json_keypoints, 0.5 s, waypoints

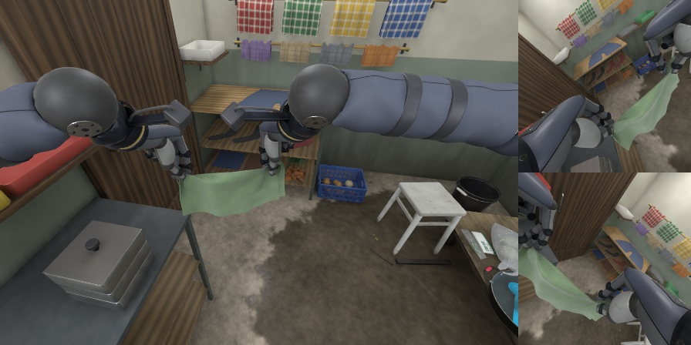R 501 -23 428, 5 4 -100, 97 25 5, 0, tips 14 37 125, 24 49 125, 7 51 126, -10 43 56, -22 42 51. L 474 160 430, 2 -7 -100, -99 10 -3, 0, tips 21 -46 122, 28 -58 126, 6 -47 122, -10 -43 56, -22 -42 51. Base. Head 0 40. Camera 122 0 723, 77 0 -63, 0 -100 0
{"right": {"points": [495.6, -27.7, 548.1, 491.4, -25.0, 427.8, 510.7, -20.0, 428.9], "thumb": [13.6, 36.5, 125.0], "index": [24.1, 49.3, 125.4], "middle": [7.0, 50.6, 125.7], "ring": [-9.9, 42.5, 55.8], "little": [-21.7, 41.8, 50.6]}, "left": {"points": [471.2, 168.4, 549.4, 463.6, 160.9, 429.5, 483.5, 158.9, 430.0], "thumb": [21.4, -46.0, 122.5], "index": [27.7, -57.8, 126.3], "middle": [6.1, -47.0, 121.7], "ring": [-9.9, -43.0, 55.8], "little": [-21.8, -41.7, 50.9]}, "base": [0.0, 0.0, 0.000], "head": [-0.001, 0.697]}

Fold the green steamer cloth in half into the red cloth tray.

{"right": {"points": [510.1, -28.4, 541.3, 504.6, -25.9, 421.0, 524.0, -20.9, 421.9], "thumb": [20.0, 73.5, 106.2], "index": [17.3, 31.4, 116.6], "middle": [4.0, 33.4, 115.1], "ring": [-10.1, 42.1, 56.2], "little": [-21.3, 41.5, 50.8]}, "left": {"points": [485.5, 168.6, 543.1, 476.5, 161.3, 423.2, 496.4, 159.3, 423.5], "thumb": [19.7, -72.8, 107.4], "index": [20.1, -37.9, 118.0], "middle": [4.6, -40.4, 117.1], "ring": [-10.0, -43.3, 55.6], "little": [-21.4, -41.7, 50.8]}, "base": [14.8, 0.0, 0.000], "head": [0.001, 0.697]}
